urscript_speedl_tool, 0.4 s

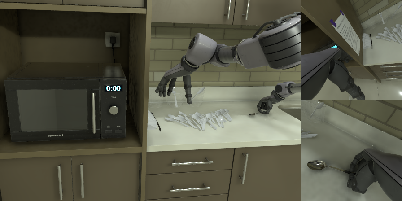R 698 574 1626, -25 96 -9, -30 1 95, 0, tips 15 35 108, 21 52 110, 5 44 68, -11 41 60, -27 38 55. L 111 302 1009, 0 100 0, 64 0 -77, 96, tips 15 12 123, 26 -105 124, 5 -106 125, -16 -106 122, -40 -102 103. Base. Camera 574, 1 30 95, 100 -4 0

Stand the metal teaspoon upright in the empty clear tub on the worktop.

speedl(in_tool([0.033, -0.003, -0.091, -0.07, -0.09, -0.10]), a=5) # right
rq_move(255) # right
set_thumb([0.000, 0.001, 0.002]) # right
set_index([0.000, 0.001, 0.002]) # right
set_middle([0.000, 0.000, -0.007]) # right
set_ring([0.000, 0.003, -0.005]) # right
set_little([-0.001, 0.002, -0.005]) # right
speedl(in_tool([0.000, 0.000, 0.000, 0.00, 0.00, 0.00]), a=5) # left
rq_move(0) # left
set_thumb([0.000, 0.000, 0.000]) # left
set_index([0.000, 0.000, 0.000]) # left
set_middle([0.000, 0.000, 0.000]) # left
set_ring([0.000, 0.000, 0.000]) # left
set_little([0.000, 0.000, 0.000]) # left
set_base([0.000, 0.000, 0.000])
